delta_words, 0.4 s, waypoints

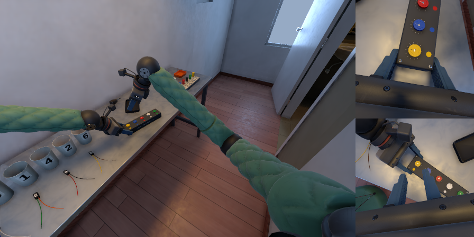R -216 396 551, -51 86 7, -2 -9 100, 30. L -274 561 555, 48 74 47, 70 0 -72, 60. Camera 581, 0 66 76, 100 0 0

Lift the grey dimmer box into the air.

R left 18 down 9 away 5 tipaway 0 L right 6 up 41 tipaway 0 close 10
